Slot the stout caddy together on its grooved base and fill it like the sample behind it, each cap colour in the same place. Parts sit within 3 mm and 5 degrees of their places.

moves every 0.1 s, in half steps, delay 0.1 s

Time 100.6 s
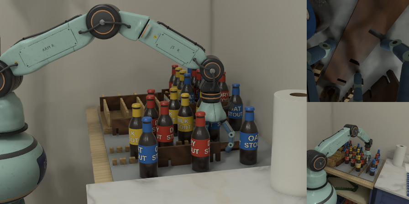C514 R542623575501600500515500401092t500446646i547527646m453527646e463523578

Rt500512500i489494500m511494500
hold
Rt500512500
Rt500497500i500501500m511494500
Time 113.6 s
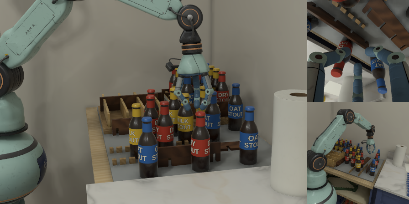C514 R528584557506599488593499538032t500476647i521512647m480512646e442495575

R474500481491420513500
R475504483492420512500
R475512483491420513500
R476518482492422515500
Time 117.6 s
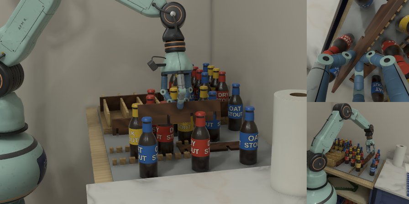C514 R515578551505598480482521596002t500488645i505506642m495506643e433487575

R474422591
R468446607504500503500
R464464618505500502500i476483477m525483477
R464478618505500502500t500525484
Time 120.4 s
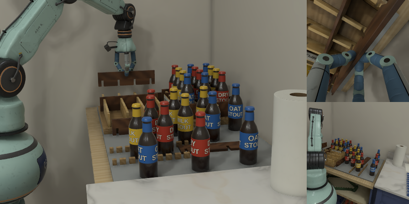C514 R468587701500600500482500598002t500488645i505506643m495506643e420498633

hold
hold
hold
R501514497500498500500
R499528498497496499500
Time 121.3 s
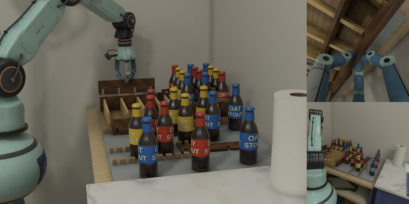C514 R468594701500600499480501598002t500488645i505506643m495506643e421500635

R500528500
R500522500
R500524500
R500532500
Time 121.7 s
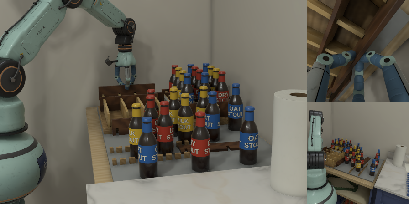C514 R468600701500600499480501598002t500488645i505506643m495506643e422502636

R500534500
R500526500
R499514498
R499504498
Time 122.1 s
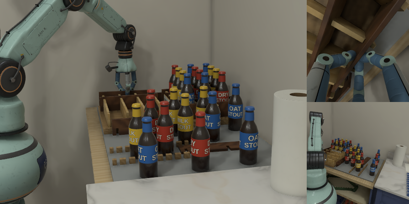C514 R468607701500600499481501598002t500488645i505506643m495506643e424505638

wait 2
Rt500513493i487490490m514490490
Rt500501500i499500500m501500500
Rt500498500i502501500m498501500
Rt500496500i503502500m497502500
Rt500496499i503501499m497501499
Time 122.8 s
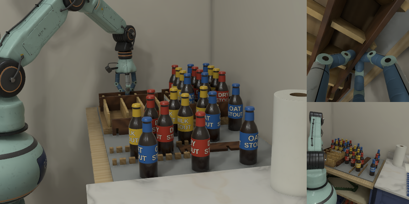C514 R468607701500600499481501598007t500486645i507508643m493508643e424505638

Rt500497500
Rt500499500i502500500m498500500
hold
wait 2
R500484500t500487501i514506502m486506502
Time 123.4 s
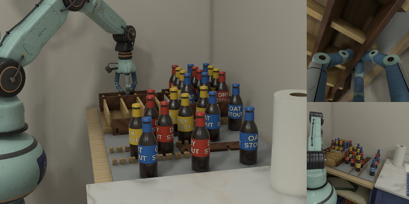C514 R468607701500600499481501598012t500483645i509509643m490509643e424505638

R503468496t500474501i526513503m474513503
R510456480500508500500t500464501i535518503m465518503
R522452457500518500500t500461501i538520502m462520502
R536452430498534501500t500460500i538521501m462521501
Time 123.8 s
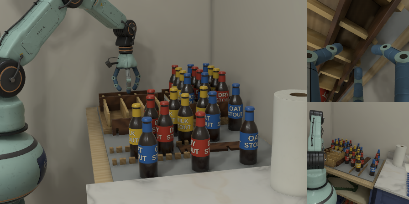C514 R469600698501600500485501599071t500454647i536522647m464522647e423502635

R547458407496548502500t500471500i529516500m471516500
R554466398496560502500t500483499
R552470399495568503500i506503499m494503499
R549474402494570501500
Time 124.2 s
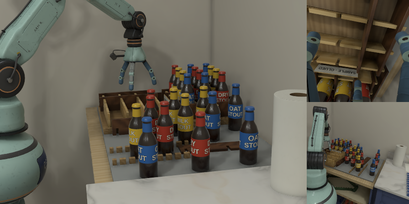C514 R480591678499600498523502597142t500419647i570541647m429541647e425494624

R547476407493570499500
R545480411493570499500
R543480416493570499500
R542482419491570500500
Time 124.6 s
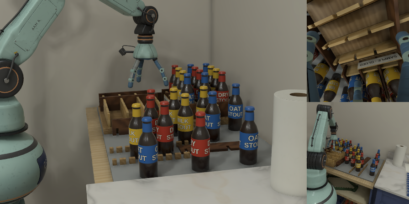C514 R490586658497600495569506572142t500418647i570541647m429541647e427491614

R541482422491568500500
R541482422492570497500
R541480422491570495500
R537482423489568496500
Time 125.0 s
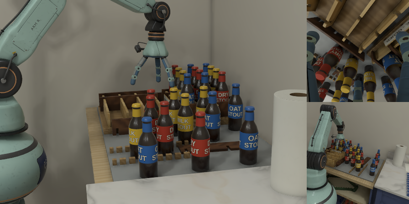C514 R499582641494600492596508526142t500418647i570541647m429541647e431490607

R538484425489568496500
R540482424491568495500
R541482422491570495500
R539482422489568494500
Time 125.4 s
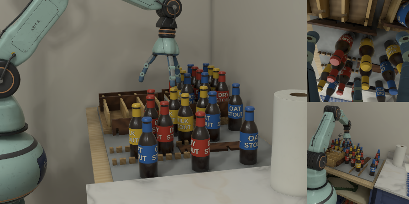C514 R508578624492599490596505474142t500418647i570541647m429541647e434491602

R540482420489568494500
R543480416488568492500
R544480414488570492500
R546480408488570492500
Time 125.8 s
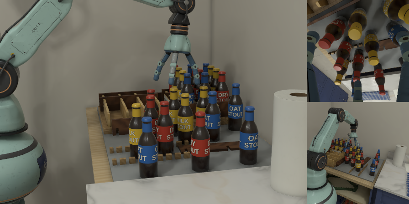C514 R517574606490599486571498429142t500418647i570541647m429541647e440494596

R550480404488568492500
R553480400487564491500
R551484397487562491500
R548490405489550494500
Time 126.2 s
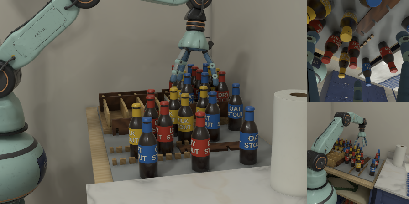C514 R528570585488598484527488404142t500418647i570541647m429541647e448501588

R540498420491536495500
R527512445494522496500
R515520471496510497500
R507516490
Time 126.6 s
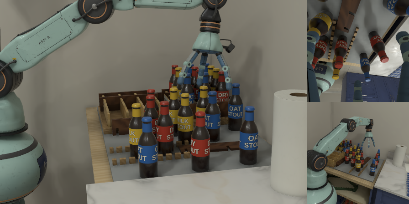C514 R535570570486597482502482402142t500418647i570541647m429541647e457512581

hold
hold
hold
R500518500
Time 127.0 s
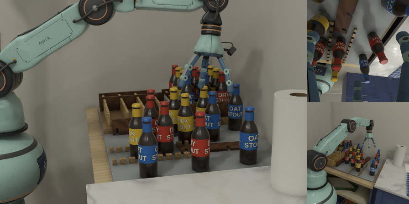C514 R536572569487597482502482402142t500418647i570541647m429541647e457513581

R500538500
R500564500
R500584500
R500608500
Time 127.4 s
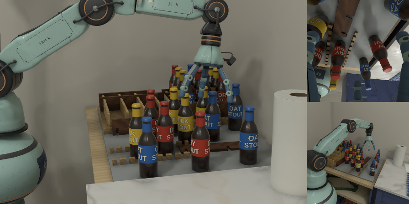C514 R536582569487597482502482402142t500418647i570541647m429541647e458513581

R500620500
R500612500
R500596500
R500576500
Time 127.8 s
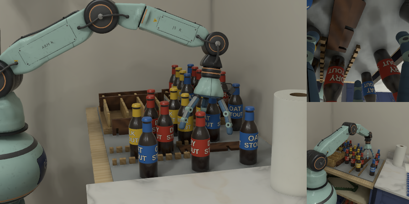C514 R536606569486597482502482402142t500418647i570541647m429541647e461519581

R501556502
R501540502
R499530498
R500516485
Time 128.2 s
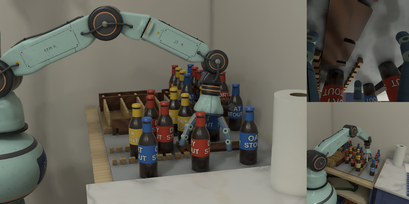C514 R536618569487597482502482402142t500418647i570541647m429541647e464525581

R500504471
R501500469
R501500473500502500500t500501500
R501500482499510498500
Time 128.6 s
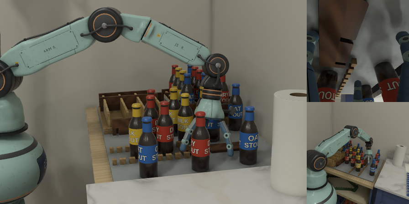C514 R536619564487597482502482402142t500417646i570541647m429541647e464526578

R502498490497518495500
R503498492497522493500
R500498491496522491500t500502501
R500500491498522490500
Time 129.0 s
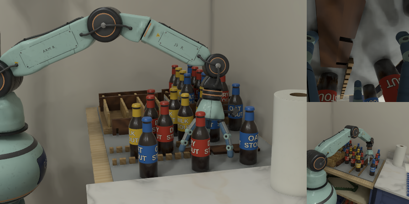C514 R537619561488598482488481403142t500417646i570541647m429541647e464525577

R500502491499522487500
R499504489500522487500
R498506490500520487500t500503501
R499504494499512494500
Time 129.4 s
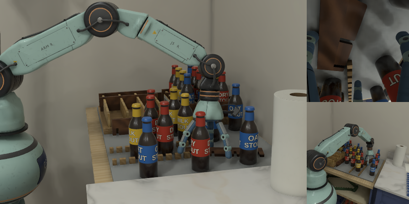C514 R537619559495598483470483406142t500417646i570541647m429541647e462521576

hold
Rt500503501
Rt500503501
R499502498
R497502495
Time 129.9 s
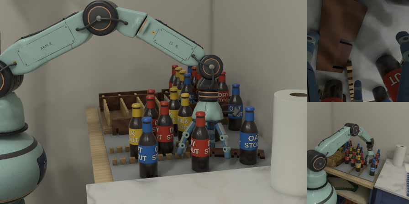C514 R537620559496599484467483407142t500417646i570541647m429541647e461520575

R497500493
R497498493t500504502
R499494494t500505502
R500488496
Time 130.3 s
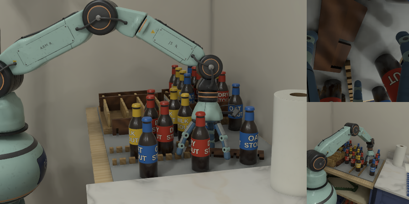C514 R536619558496599484467483407142t500416646i570541647m429541647e461520575

R500482496t500507502
R497480495
R498478490
R496476486t500507503
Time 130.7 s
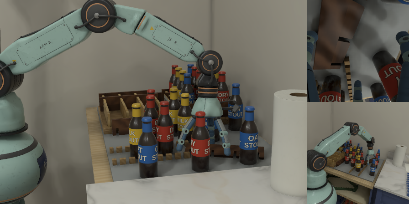C514 R536616558496599484467483407142t500416646i570541647m429541647e460518575

R497474484t500508503
R495474480
R496476478t500510504
R494482474
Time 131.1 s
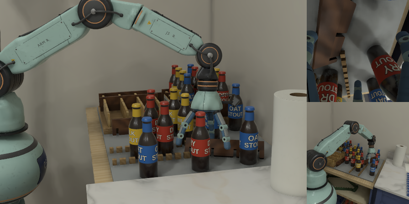C514 R535610554496599484467484407142t500416646i570541647m429541647e458515573

R494486474
R496492482t500510503
R498500492t500510503
hold
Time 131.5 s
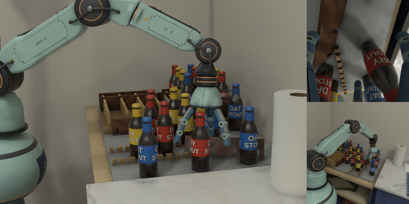C514 R535607551496599485467484407142t500418647i570541647m429541647e457513571

hold
R497504488
R495500480
R494500478t500506502
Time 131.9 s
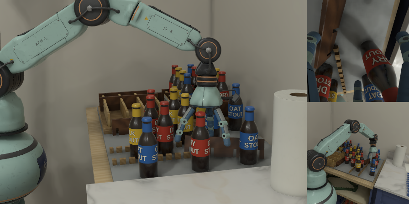C514 R534606550496599485467484407142t500420647i570541647m429541647e457513571

R494502478
R498500481t500499500
R497496484t500496499
R497496488t500495499
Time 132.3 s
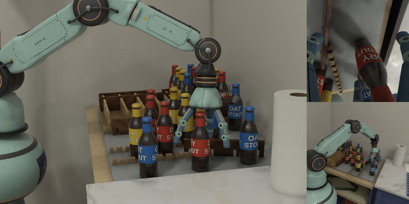C514 R534606545496599484467483407142t500423648i570541647m429541647e456513569

R499496494t500495499
R500492500t500497499
R500482500
R500460500
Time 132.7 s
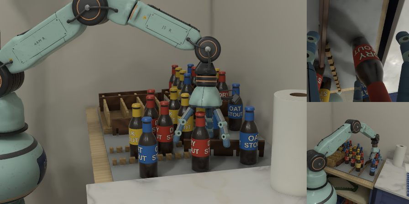C514 R533604544496598483467483407142t500418647i570541647m429541647e456512569

R500442500
R498458501
R500486500
hold
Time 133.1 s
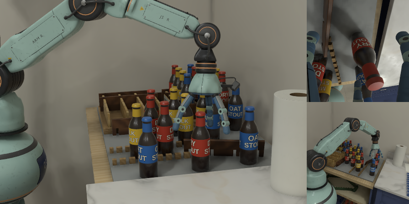C514 R533595544496598483467483407142t500418647i570541647m429541647e454509569

hold
R500484500t500506500i495497500m505497500
R500468500t500512500i490494500m510494500
R500460500
